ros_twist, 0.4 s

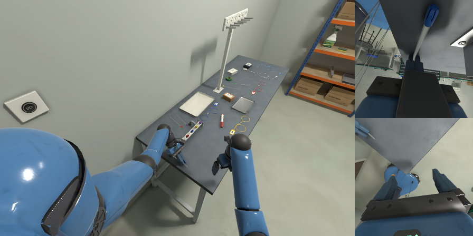R 538 16 142, 3 7 -100, 67 -74 -3, 94. L 548 235 18, -16 -64 -75, 97 -24 0, 5. Base. Head 28 44. Camera 102 38 855, 63 33 -70, 47 -88 0

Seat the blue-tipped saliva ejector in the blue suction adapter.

right_twist: {linear: {x: 0.000, y: 0.000, z: 0.000}, angular: {x: 0.00, y: 0.00, z: 0.00}}
right_gripper: {position: 0.094}
left_twist: {linear: {x: 0.000, y: 0.000, z: 0.001}, angular: {x: 0.00, y: 0.00, z: 0.00}}
left_gripper: {position: 0.006}
cmd_vel: {linear: {x: 0.000, y: 0.000}, angular: {z: 0.000}}
head: {pan: 0.00, tilt: 0.00}
